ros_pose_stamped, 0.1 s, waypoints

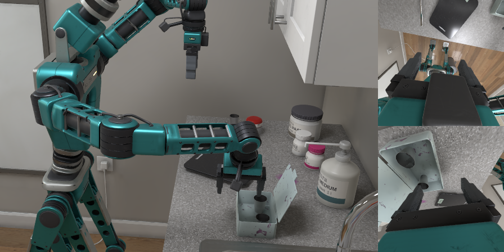R 564 -278 95, 1 38 -93, -100 1 0, 94. L 409 24 321, 0 0 -100, 0 -100 0, 94. Camera 481 -1373 786, -5 90 -43, 100 7 3
right_pose: {position: {x: 0.5644, y: -0.2775, z: 0.0953}, orientation: {x: -0.690, y: 0.697, z: 0.135, w: 0.138}}
right_gripper: {position: 0.0940}
left_pose: {position: {x: 0.4092, y: 0.0244, z: 0.3214}, orientation: {x: 1.000, y: 0.001, z: 0.000, w: 0.001}}
left_gripper: {position: 0.0940}

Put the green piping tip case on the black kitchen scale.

right_pose: {position: {x: 0.5650, y: -0.2812, z: 0.0955}, orientation: {x: -0.696, y: 0.697, z: 0.123, w: 0.123}}
left_pose: {position: {x: 0.4094, y: 0.0243, z: 0.3214}, orientation: {x: 1.000, y: 0.001, z: 0.000, w: 0.001}}
